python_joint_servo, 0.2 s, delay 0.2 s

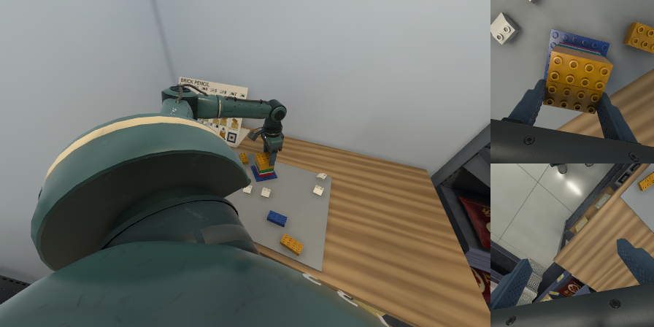R joints 112 35 -80 113 -63 103 -97, 346 -103 387, 0 0 -100, 0 100 0, 110. L joints 62 76 -75 86 84 -77 -5, 426 493 95, 0 0 -100, 27 96 0, 63. Torso joints 500. Base. Head 60 43. Camera 70 71 572, 36 63 -69, 87 -50 0
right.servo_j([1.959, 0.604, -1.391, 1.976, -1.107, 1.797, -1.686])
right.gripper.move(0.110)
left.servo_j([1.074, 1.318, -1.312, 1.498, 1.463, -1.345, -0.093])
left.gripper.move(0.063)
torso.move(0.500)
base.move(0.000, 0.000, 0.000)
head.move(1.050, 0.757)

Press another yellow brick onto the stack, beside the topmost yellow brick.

right.servo_j([1.960, 0.603, -1.390, 1.974, -1.106, 1.798, -1.687])
left.servo_j([1.071, 1.319, -1.311, 1.498, 1.462, -1.342, -0.101])
left.gripper.move(0.073)
head.move(1.048, 0.757)
